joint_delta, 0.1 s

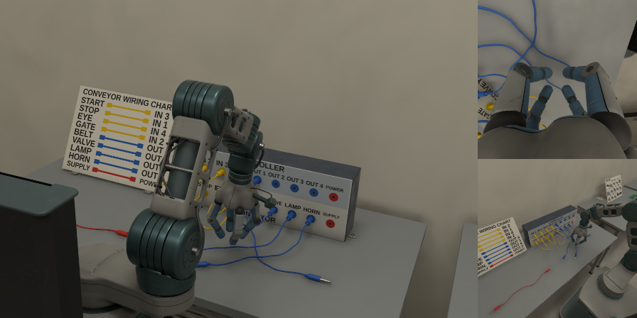R joints 95 -92 23 106 -9 48 -117, 436 -143 890, 3 11 -99, -53 85 7, 33, tips 0 -26 158, 27 0 158, 0 26 157, -27 0 157. Torso joints 565. Base. Camera -749 -604 1625, 86 33 -38, 37 -93 5

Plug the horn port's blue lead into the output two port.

R488429465557539497358501t500499500i500500500m500500500r500500500 B500500500
